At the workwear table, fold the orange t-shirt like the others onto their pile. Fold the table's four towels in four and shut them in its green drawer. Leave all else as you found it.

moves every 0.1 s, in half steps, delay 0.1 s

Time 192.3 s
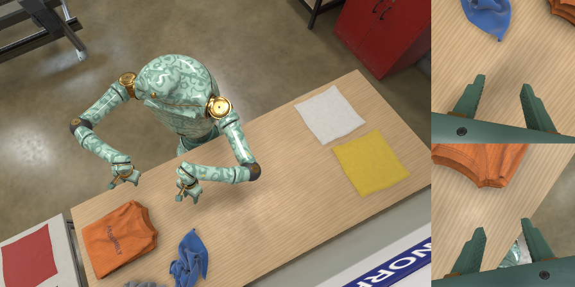C569 R374785309482597484406488531049e327739365 L449785289491594468415510552049e519764315

R496480506499510480500 L523480524523472507500
R495484504499508485500 L516484519517480503500
R497492504 L509490509509490500500
hold
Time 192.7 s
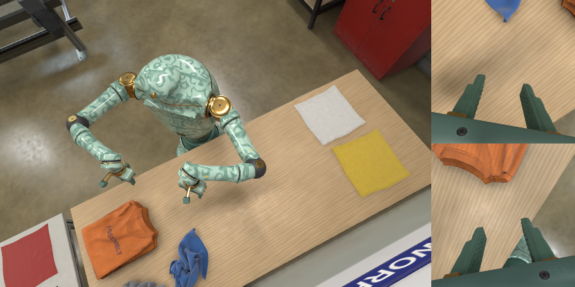C569 R373782310493598484407500538049e323739367 L453782293492598480407500538049e522757316

hold
hold
hold
hold
B501497504
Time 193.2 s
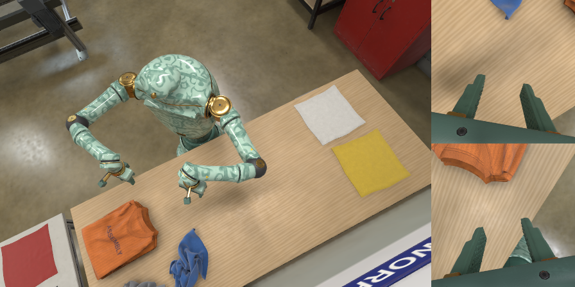C569 R373782310493598484407500537049e323739367 L453781293493598481407500537049e522757316

B504490510
B507483517
B510477524
B513471531
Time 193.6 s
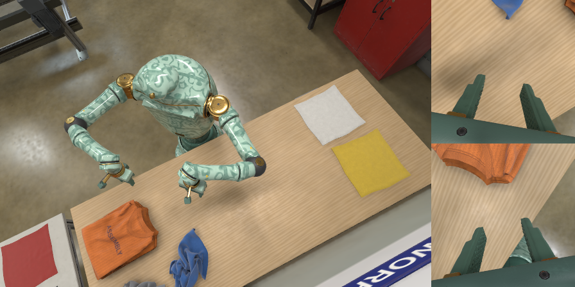C569 R371782308494598484406500534049e319739361 L452781294493598480406500534049e520757320

R500498500 B516465537
L498500501 B519459543
B521454548
B523451552
